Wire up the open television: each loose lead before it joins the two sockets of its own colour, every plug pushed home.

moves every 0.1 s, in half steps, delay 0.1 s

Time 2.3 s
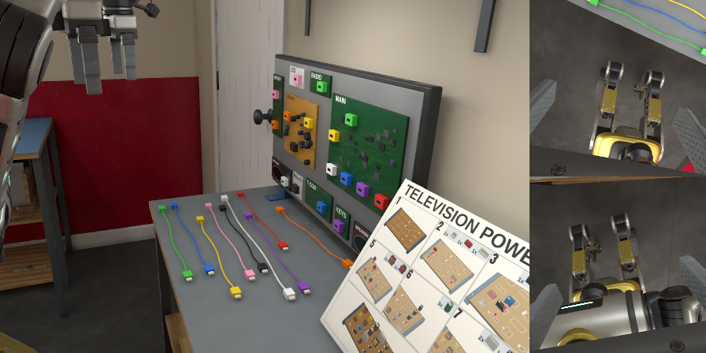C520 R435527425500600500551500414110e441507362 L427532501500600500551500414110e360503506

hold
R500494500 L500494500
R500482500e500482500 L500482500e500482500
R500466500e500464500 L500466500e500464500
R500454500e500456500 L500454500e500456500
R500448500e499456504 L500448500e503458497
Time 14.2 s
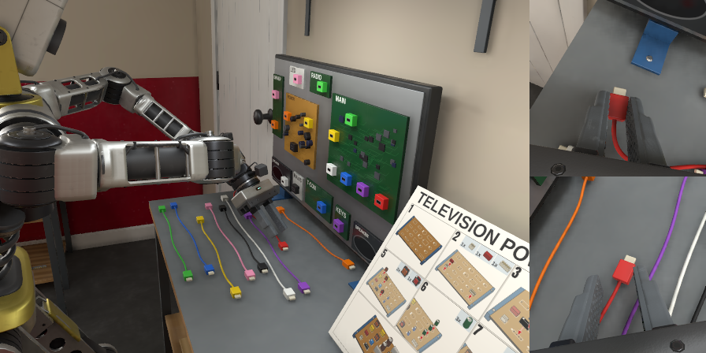C520 R518622483556571456438500422030e482561438 L493620554560571538554500416017e401545554

R511522487500508500500
R506514492
R503510497
hold
hold
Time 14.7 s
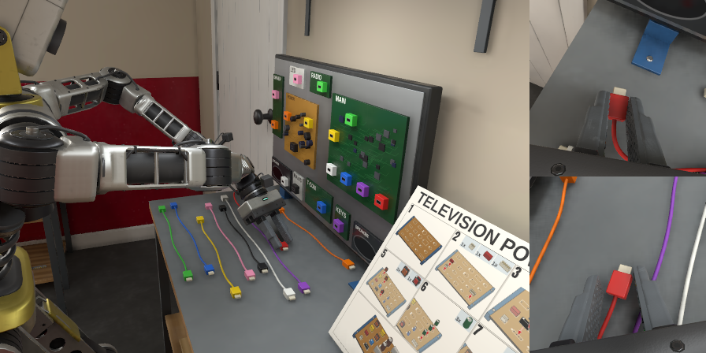C520 R521628479552571452432500427030e481565439 L493620554560571538554501416017e401545554

R500500500500500500470
hold
hold
hold
R500498500 L499498498
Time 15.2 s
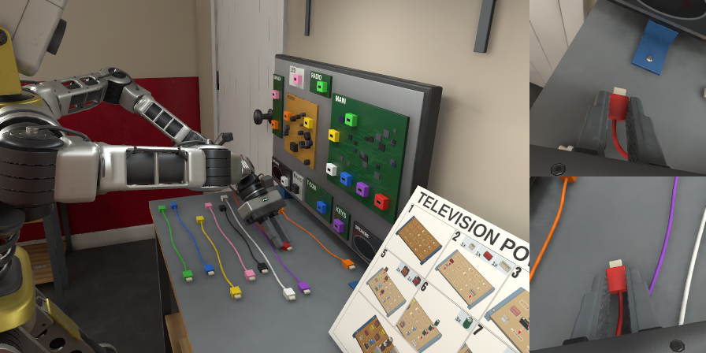C520 R521628479552571452432500427017e481565439 L493620554560571538554501416017e401545554

R497492503 L500484492500496500500
R495484503500498500500 L501466481500494500500
R495478503500492500500 L501442465500490500500
R499476498500486500500 L500422454500486500500
R506480492500476500500 L501408448500482500500
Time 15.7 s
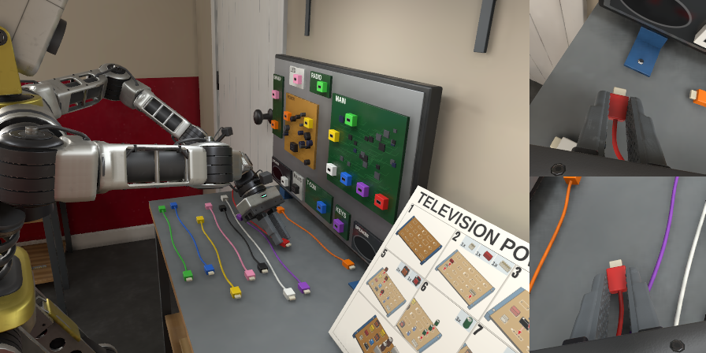C520 R520625480553571453434500425017e482563438 L493613550558570541557500418017e402541553

R511486487500468500500 L500404446500482500500e524444475
R514484490500464500500 L500404444500482500500e525442470
R513480494501462502500 L500404444500482500500e529444463
R513478503501462502500 L500404444501482502500
R511476511500462500500 L502404444501482502500
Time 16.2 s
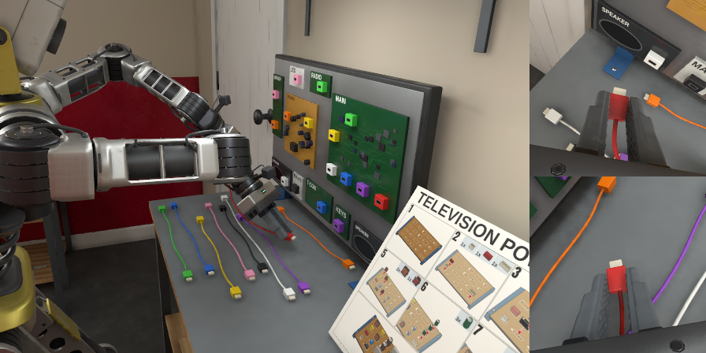C520 R522620478564571471459500409017e491556426 L492587535551570550570500429017e408527546

R507476519500462500500 L501410448500482500500
R502476524500462500500 L500420454500484500500
R503478526500462500500 L499440467500488500500
R501480529500460500500 L501462479500492500500
R499482529500462500500 L501482489
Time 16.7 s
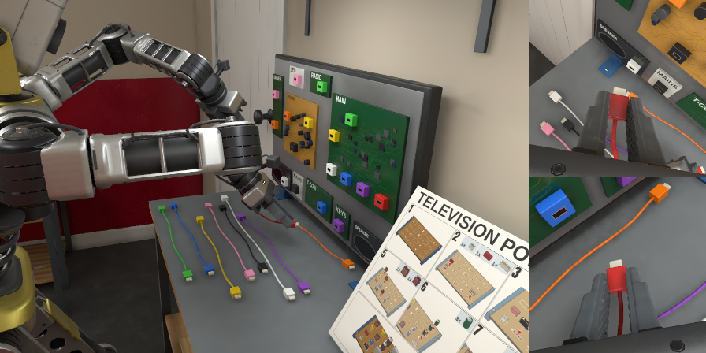C520 R524614483570571495493500400017e495549419 L492565522542571557580501440017e414515536

R498484530500462500500
R496484532500462500500
R494484531500462500500
R494484531502460499500
R494486533500460500500
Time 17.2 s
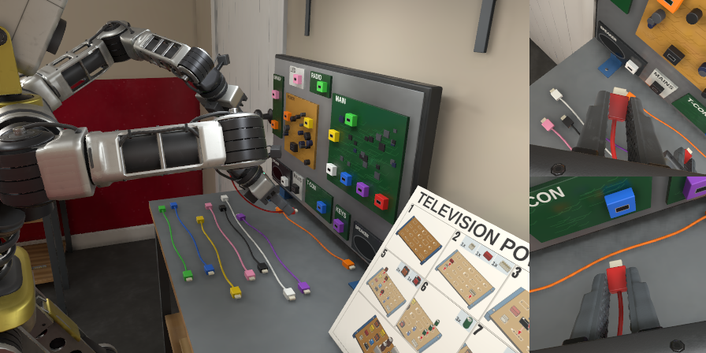C520 R523609491568571520529500404017e497545413 L493562520541571557581500441017e415514534

R492490533500462500500
R490490534500462500500
R490490532500462500500
R488492532500462500500
R487494530502464501500
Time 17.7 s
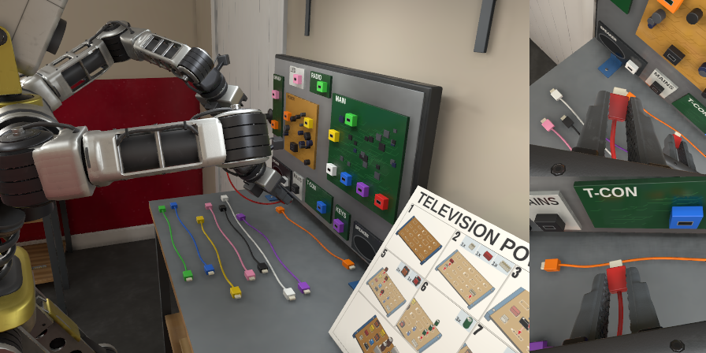C520 R521606500556571543562499421017e498543409 L493563521541571557581500441017e414514534

R488496526502468501500
R491498519500476500500
R495500512500484500500
R498500507
hold
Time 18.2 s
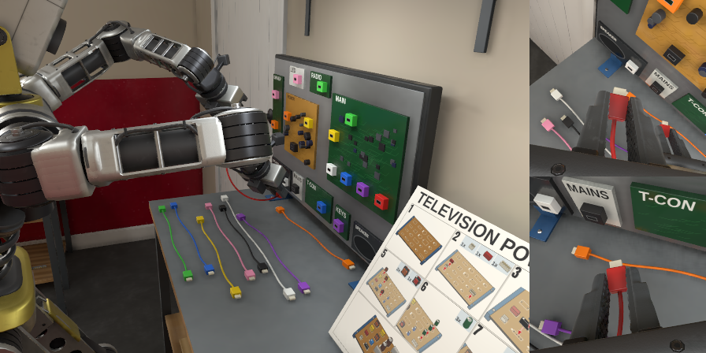C520 R518605506543571557580500440017e498542407 L492563521541571557581500441017e414514534

hold
hold
hold
R498502499
hold
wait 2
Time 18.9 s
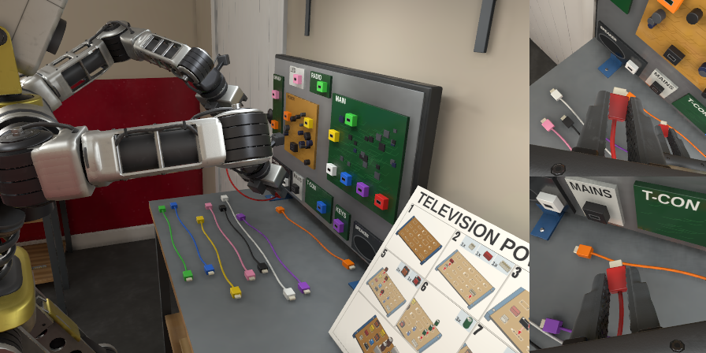C520 R518605506542571557580500440017e498542407 L493563521541571557581500441017e414514534

B499500497
B499500487
B500500474
B501500460
R501500498 B500500448
L501500498 B500500438
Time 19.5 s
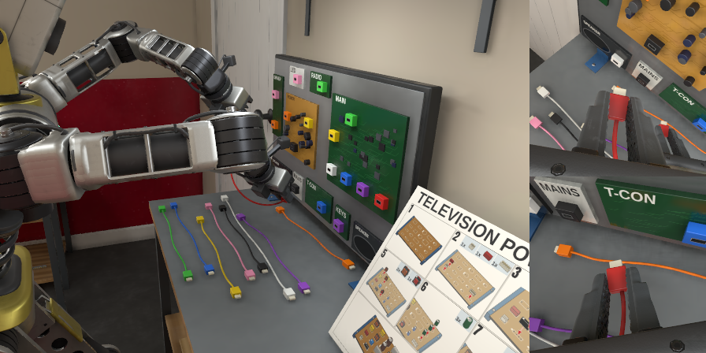C520 R523605497546571554576500435017e496542399 L498563513545571554576500435017e422514532

B500500431
L501500498 B500500427
R502500499 B500500426
B500500427
L500500500499502498500 B500500431
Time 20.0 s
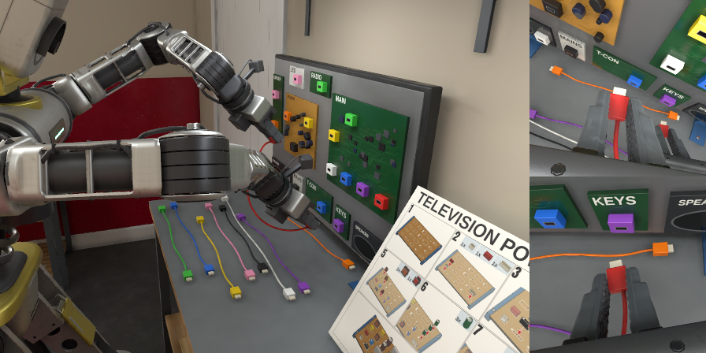C520 R535605459558571540556500417017e484542372 L515563481558571541557501418017e446514519

B500500438
L499500502500500500500 B500500448
R499500502498500501500 B500500459
B500500471
L501498502 B500500485
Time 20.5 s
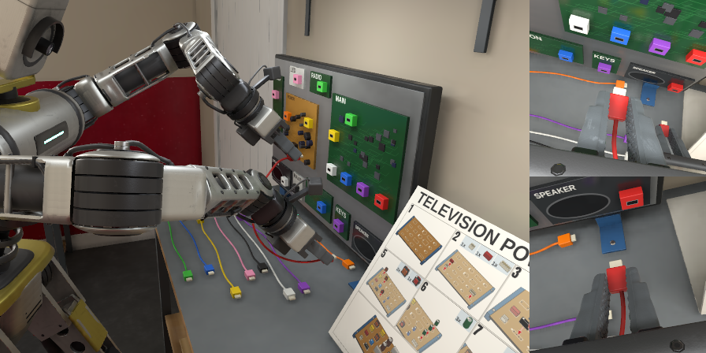C520 R537605426565571526537500407017e468542352 L523563452565571527538500407017e464514505

R501500504 L501498504
hold
hold
hold
hold
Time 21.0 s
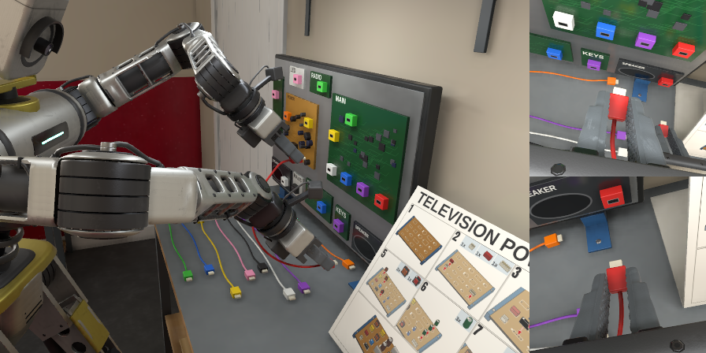C520 R537605423566571524535500406017e467542351 L523562449566571525535500407017e465514503

R507504502 L507504502
R539520514 L539522514
R571538527 L571540525
R576542527 L576542527
R559532519 L559532519
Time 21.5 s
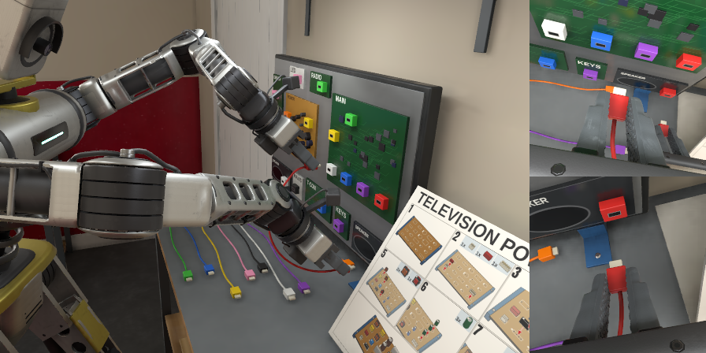C520 R547611427566571524535500406017e469546358 L534568453566571526536501407017e467518503

R534516510 L532516510499502498500
R516506504 L513506503
hold
L500500500
hold
hold
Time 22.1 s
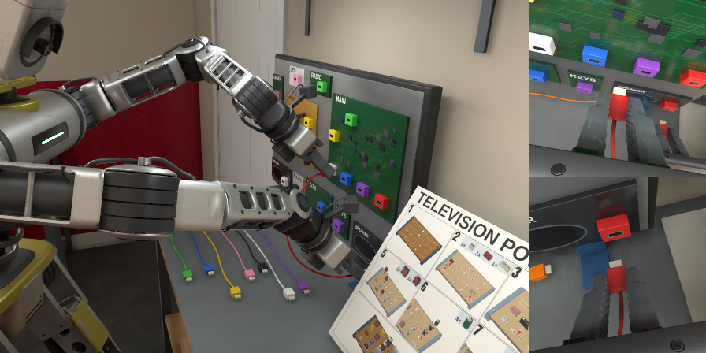C520 R554614429566571524535500406017e471550366 L540571455567570525535500406017e469522503

hold
hold
hold
R502498499
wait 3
R511494501501500498500
R523486500
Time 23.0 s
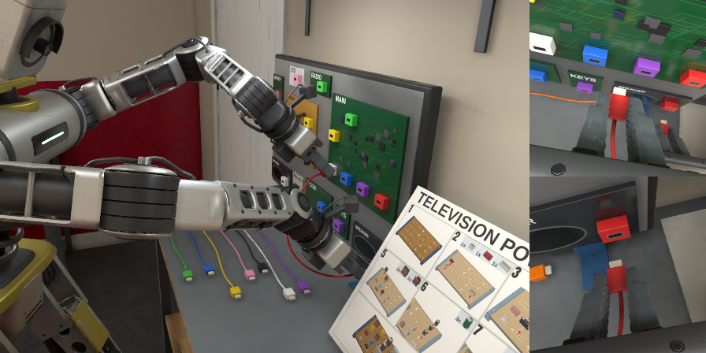C520 R554614429566571524535500406017e471550366 L540571455567570525535500406017e469522503

R523486500502498499500
R519490501
R515496502501500498500
R512500505
R510500506
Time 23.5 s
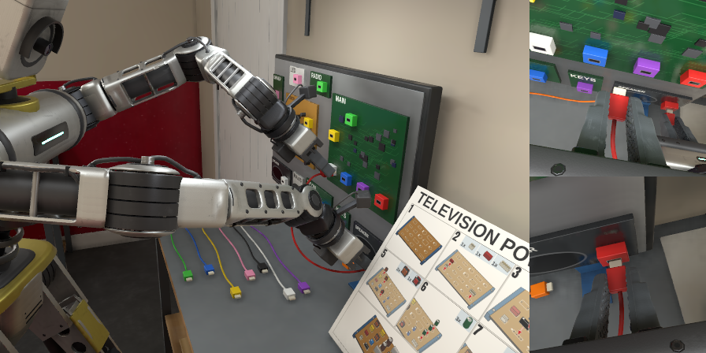C520 R559611429567569526535501406017e471551369 L540571455567570525535500406017e469522503

R512500505
R516500506
R520500507
R520500507
R518500506
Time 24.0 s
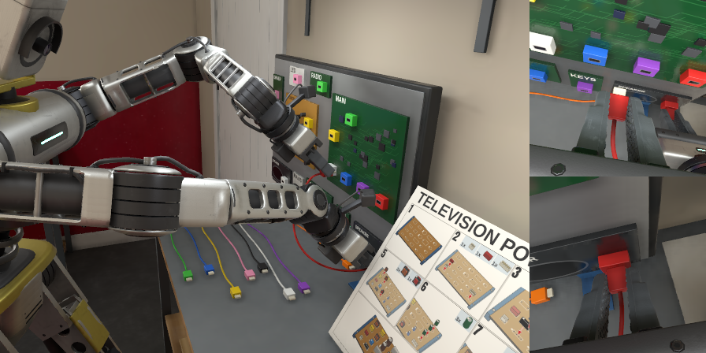C520 R561611430566570526535501406017e471552372 L539571454567570525535500406017e469522503

hold
R516500506
R511502503
R507502502
hold
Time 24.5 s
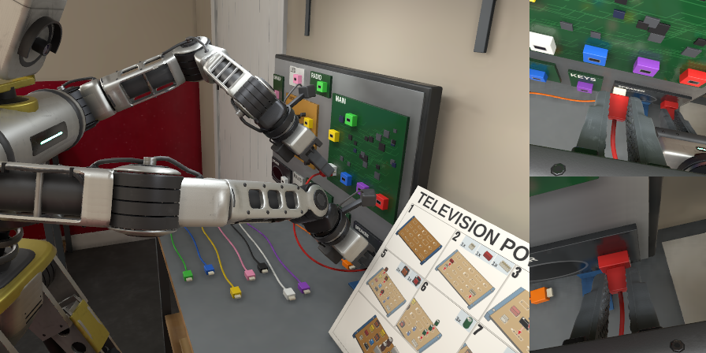C520 R561611430567570526535500406017e471552372 L539571454567570525535500406017e469522503

hold
hold
R502502499500500500500
hold
hold
hold
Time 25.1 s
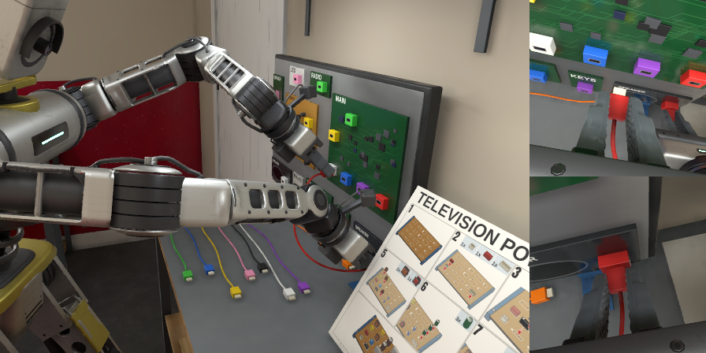C520 R561611430567570526536501407017e471552371 L540571455567570525535500406017e469522503

R500500500
hold
hold
hold
R500500500500500500513
hold
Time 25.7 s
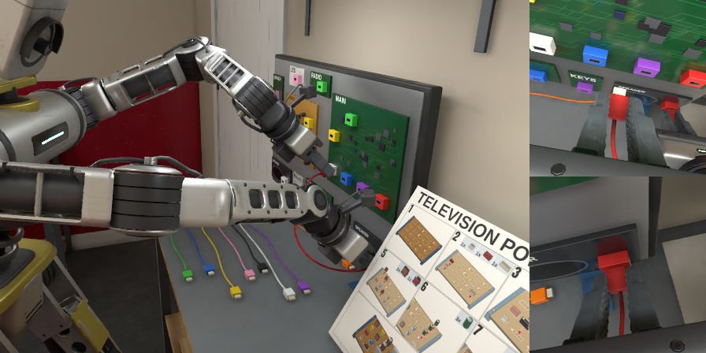C520 R561611430567570526536500407017e471552371 L540571455566570525535500406017e469522503

hold
hold
R500498500
R498494499
R493486498
R482472494 L499494498
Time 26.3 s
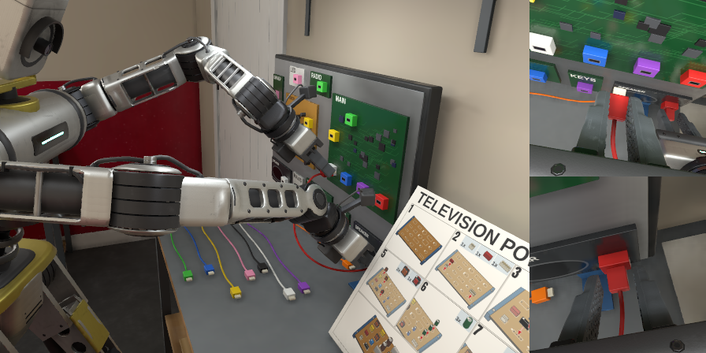C520 R561610430567570526536501407030e471552371 L540571455566570525535500406017e469522503

R474458488 L501484496
R476438481 L507468486
R482428472 L516462473
R485430452 L525478454
R486448431 L533504439
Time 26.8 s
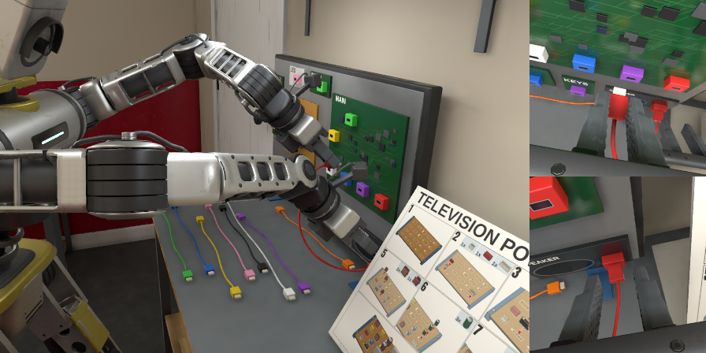C520 R555595424567570526536500407030e470542361 L542565450566571525535500406017e469520500

R484482415 L538542432
R483516411 L536568434
R484546417 L531574444
R486562433 L524562456
R490558455 L514542474
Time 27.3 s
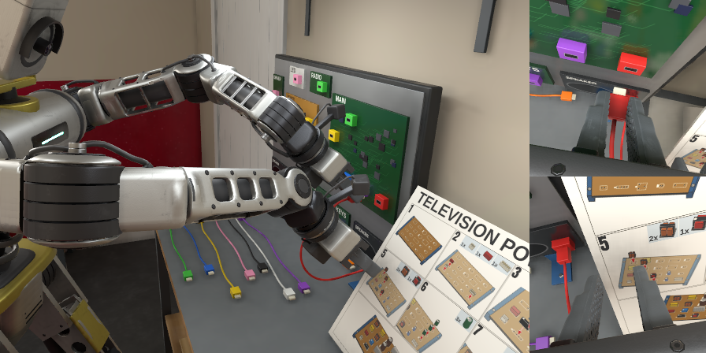C520 R551597402567570526536500407030e463540343 L551578434566571525535500406017e473530480

R495544474 L507522486
R497524490 L503508495
hold
hold
L501500502
L508494508499500502500
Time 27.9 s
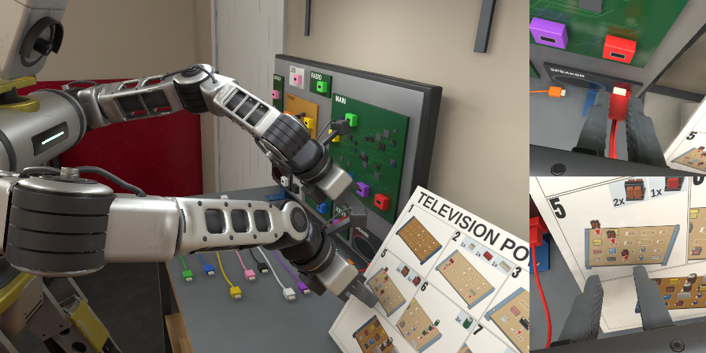C520 R550605398567570526536501407030e461544339 L552583431567570525535500406017e473534475

L517486516
L519484518497500503500
L517488516
L513492511
L512496507
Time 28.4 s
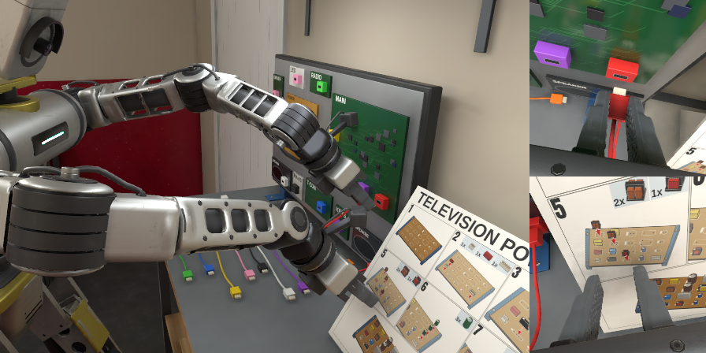C520 R550605398567570526536500407030e461544339 L556580435565572524535499406017e473534476

L511500503
L512500505
L510500506
L510500508
L515500510
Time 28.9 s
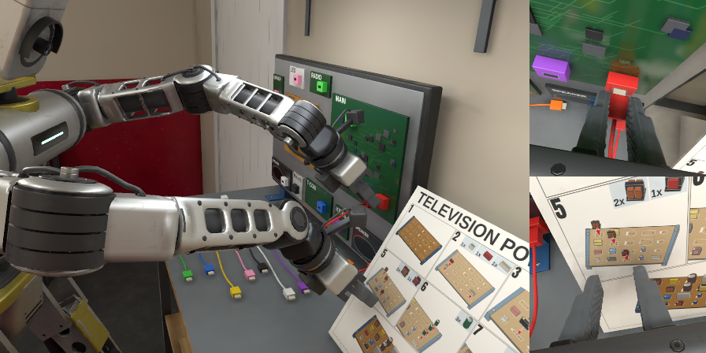C520 R550604398567570526536500407030e461544339 L558579436565573523535499406017e473535475

L520500513
L523500515
L523500517
L519500516
hold
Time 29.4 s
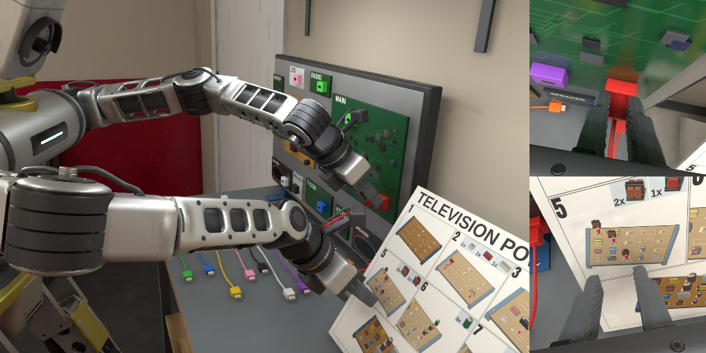C520 R549604398567570526536500407030e461544339 L560579436564573523534499406017e473536474

L513500511
L508500506
L505500505
L503500503
hold
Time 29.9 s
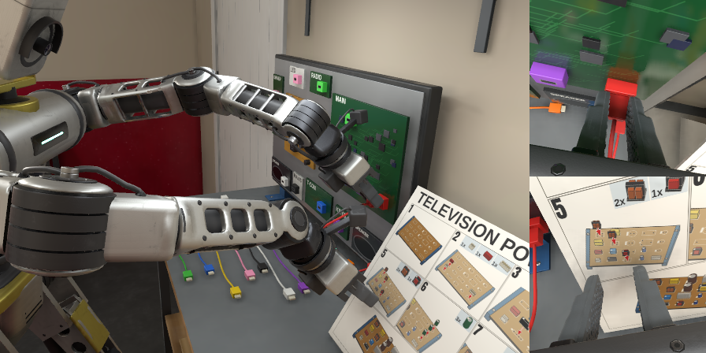C520 R550604398567570526536500407030e461544339 L560579436565573523535499406017e473535474

hold
L500500500500500500500
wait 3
L500500500500500500513
hold
hold
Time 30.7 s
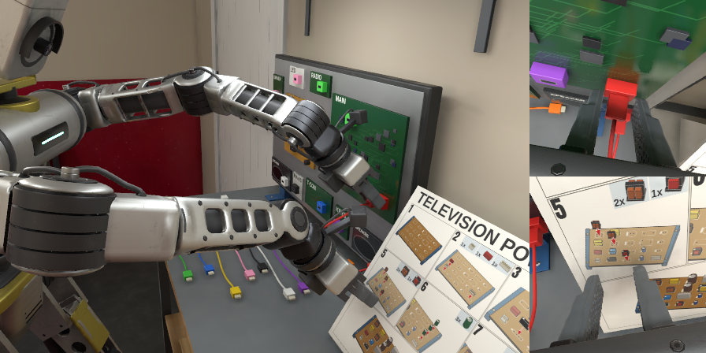C520 R550605398567570526536500407030e461544339 L560579436565572524535499406030e473535474

hold
hold
R493500498500504500500 L496494499
R486500495500512500500 L491488498
R475500490500522500500 L481480499500498500500
R461502488500530500500 L470476498500494500500
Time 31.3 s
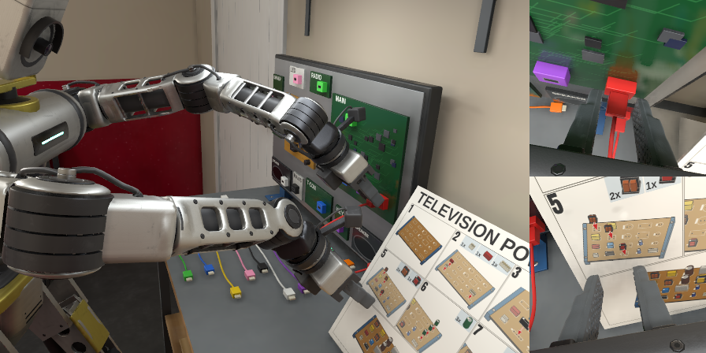C520 R548605397568570522530501405030e460544338 L559578436565572524535499406030e473534475

R454502483500536500500 L458480507500488500500
R452502482500538500500 L447492520501478502500
R452502484500538500500 L441504534501470502500
R450502484500538500500 L437514542500464500500
R450504482500540500500 L436520546500462500500
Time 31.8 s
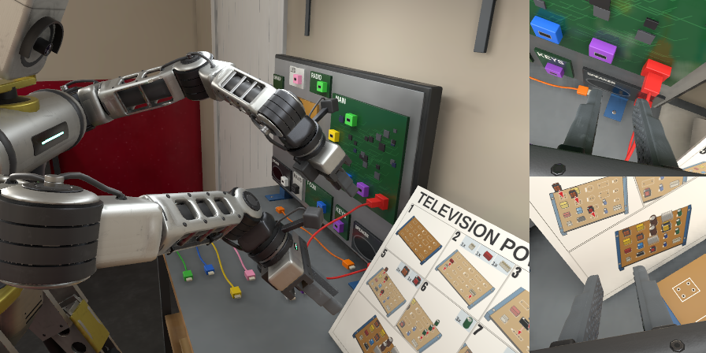C520 R535605393572570498497501400030e459545335 L545575441559573535552499414030e472528480

R450504482501540502500 L434524547502460499500
R448502483501538502500 L433526545502460501500
R448502485500538500500 L435528544501460502500
R448502485500538500500 L435532542500460500500
R446504483499538502500 L435536542502460501500e500498506
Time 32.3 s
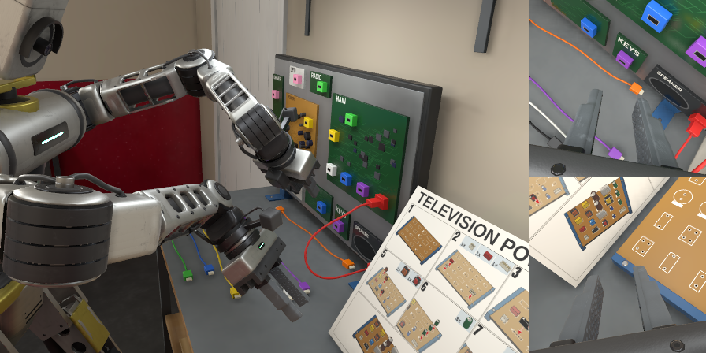C520 R521605388566570473461501408030e460546337 L528582453543572554579499438030e473527486

R446504483499540502500 L438538539502460501500e497492503
R446504483500540500500 L439538537500460500500e498492501
R446502485500538500500e509500518 L441544536500460500500e501502504
R444502486500538500500e510486522 L445548533501462502500
R444502486498538501500e512474528 L450556528501462502500
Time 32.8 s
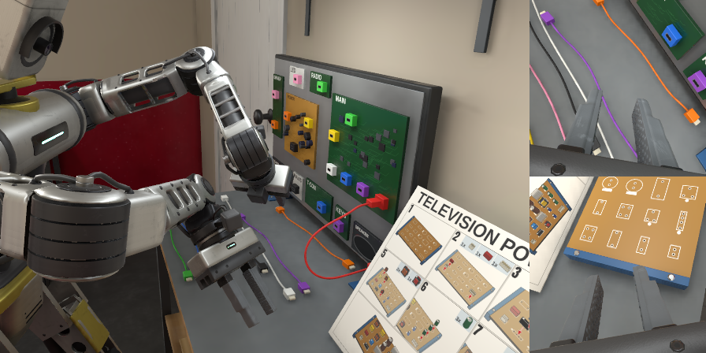C520 R506606384552570452431501428030e463548342 L511593463521571567596499471030e472527488

R446502483499540502500e511468524 L455560524500460500500
R444500486501540502500e509466525 L463562518500462500500
R444502486500538500500e507468525 L474564513500466500500
R447504487500536500500e504472524 L484552509501474502500
R449500489501534502500e503478518 L491532505502482499500
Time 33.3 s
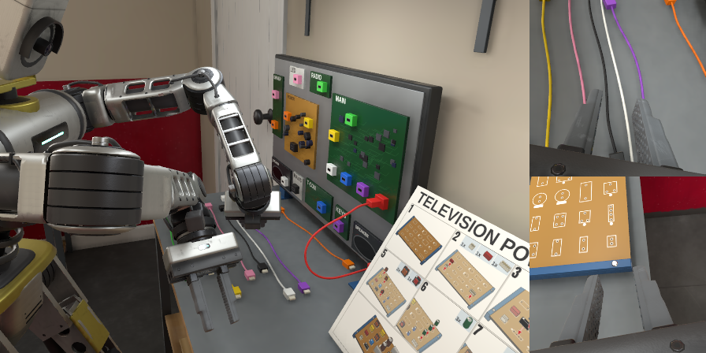C520 R491607380532570436410501456030e465540349 L501609469497571570600500504030e475537489

R461500492501528502500e502484514 L494516500
R476500494500518500500e501486510 L499504498500498500500
R487502497500510500500
L500500500
R500500500
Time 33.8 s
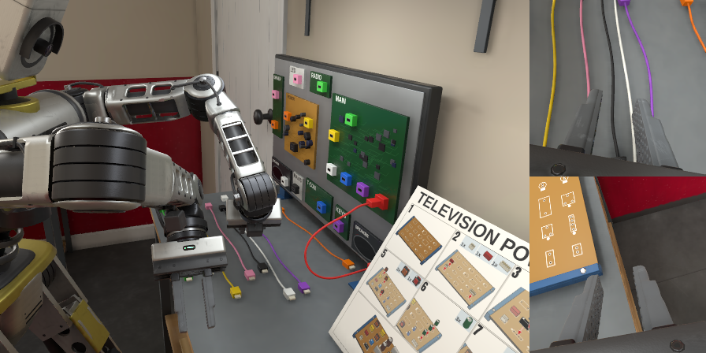C520 R483607378519570431404501474030e466535352 L500612469493571570599500510030e475541488

hold
hold
B500500507
B500500521
R501500502 L501500502 B500500537
B500500551
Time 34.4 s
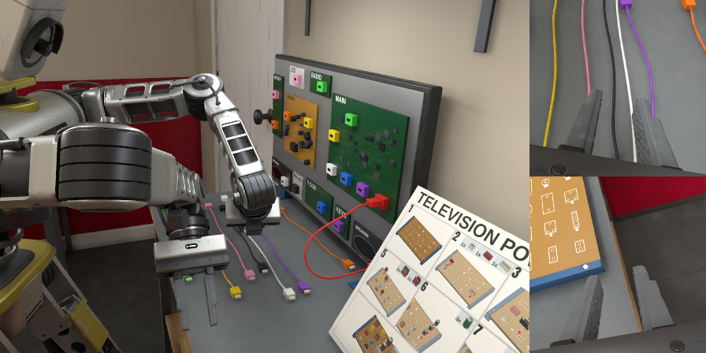C520 R485607380521570432404500471030e468536354 L499612472491571570599500512030e474541490

R501500502 L499500502 B500500561
R501500502 B500500567
B500500569
B500500565
B500500557
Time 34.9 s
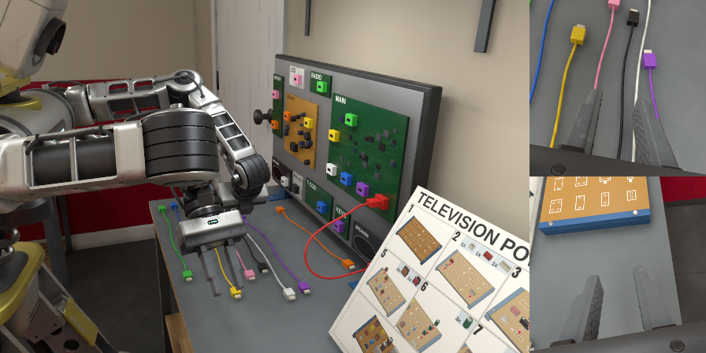C520 R494607405535570438413500450030e484536375 L487612496476571566594500535030e458541509

B500500545
B500500530
R499500498 L502500499 B500500513
R499500496 L503500497
hold
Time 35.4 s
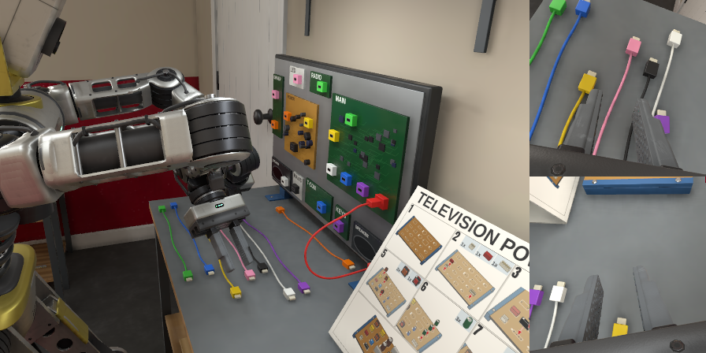C520 R497607421544570444421500438030e491536389 L477612511466571562588500548030e447541518

hold
hold
R539520514e497492519 L539520514
R576540527e498502532 L576540527
R580542528 L578544529
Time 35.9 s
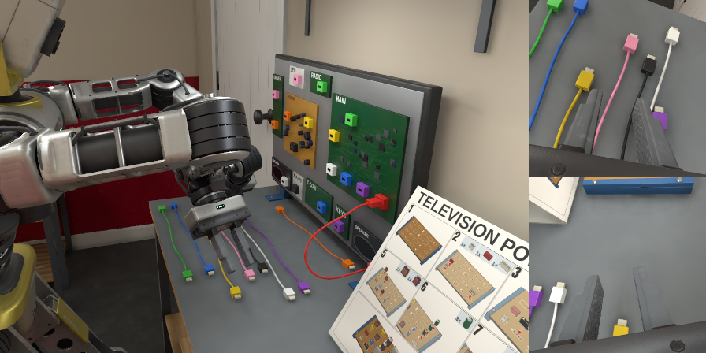C520 R500608421544570444421500438030e491535390 L481613511467571562588500548030e448543516

R560532521 L558532522
R533518514 L534516512
R514508507 L516508506
hold
R502500499
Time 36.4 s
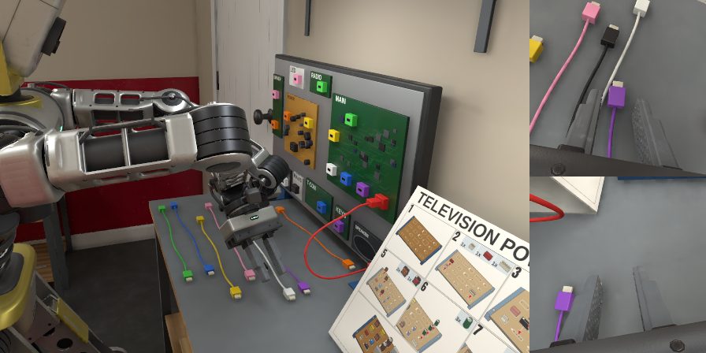C520 R513616426544570444421500438030e491539395 L494621516466571562588500548030e451553507

hold
hold
R500500500501500502500 L493516512500502500500
L488530524
L488530524500502500500
L493520514
